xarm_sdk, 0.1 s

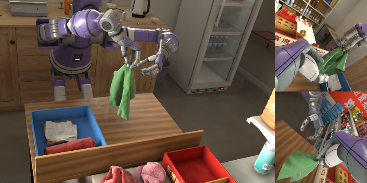R 600 92 363, 19 0 -98, 1 100 0, 0, tips 11 43 124, 23 50 126, 4 51 126, -12 47 121. L 531 192 306, -7 -93 -35, -99 3 12, 34, tips 15 -22 125, 21 -71 125, 4 -71 125, -12 -72 122. Base. Camera 1634 -404 927, -75 41 -52, 39 91 16
right.set_servo_cartesian([599.7, 91.6, 362.7, 179.7, 10.9, 179.5])
right.set_gripper_position(0)
right.move_thumb(10.6, 43.4, 123.7)
right.move_index(22.8, 49.9, 125.6)
right.move_middle(4.1, 50.8, 125.6)
right.move_ring(-12.3, 46.9, 121.4)
left.set_servo_cartesian([531.2, 192.1, 305.7, 161.9, -68.2, -75.1])
left.set_gripper_position(298)
left.move_thumb(15.3, -22.4, 124.5)
left.move_index(20.8, -70.9, 125.0)
left.move_middle(4.1, -71.3, 125.2)
left.move_ring(-12.0, -71.8, 121.6)
base.move(0.0, 0.0, 0.0)

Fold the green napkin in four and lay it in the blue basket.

right.set_servo_cartesian([599.6, 91.5, 362.7, 179.7, 10.8, 179.5])
right.move_thumb(17.5, 62.8, 115.6)
right.move_index(19.7, 35.7, 120.1)
right.move_middle(4.0, 44.3, 122.6)
right.move_ring(-12.3, 47.1, 121.1)
left.set_servo_cartesian([538.7, 183.3, 309.4, 137.8, -70.3, -48.5])
left.set_gripper_position(296)
left.move_thumb(15.4, -22.4, 124.6)
left.move_index(20.8, -71.0, 125.0)
left.move_middle(4.1, -71.2, 125.2)
left.move_ring(-12.1, -71.7, 121.6)
base.move(0.0, 0.1, 0.0)
